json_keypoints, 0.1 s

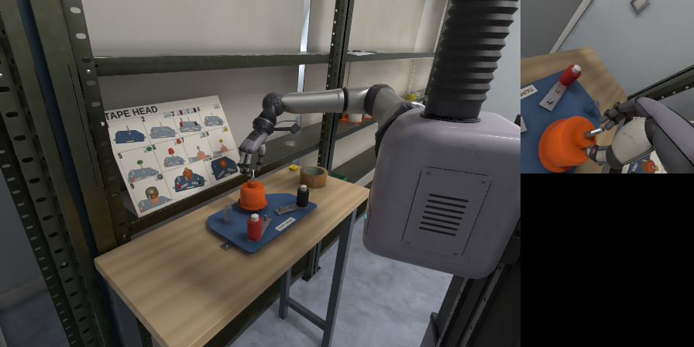R 438 -253 1040, 3 1 -100, 33 94 2, 33, tips 12 16 104, 20 62 106, 5 62 106, -9 36 47. Base. Camera 148 439 1370, 33 -85 -41, -93 -37 2
{"arm": {"points": [434.9, -254.0, 1159.5, 429.1, -277.7, 1039.0, 446.8, -227.4, 1040.0], "thumb": [12.5, 15.6, 104.4], "index": [19.7, 61.6, 105.8], "middle": [4.8, 61.7, 105.7], "ring": [-9.1, 35.7, 46.9]}, "base": [0.0, 0.0, 0.000]}

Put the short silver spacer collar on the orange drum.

{"arm": {"points": [460.1, -295.5, 1181.0, 452.0, -323.5, 1060.6, 472.4, -265.7, 1061.4], "thumb": [12.5, 12.4, 104.4], "index": [19.7, 66.2, 105.6], "middle": [4.8, 65.6, 105.5], "ring": [-8.1, 33.7, 52.9]}, "base": [-0.1, 0.0, 0.000]}
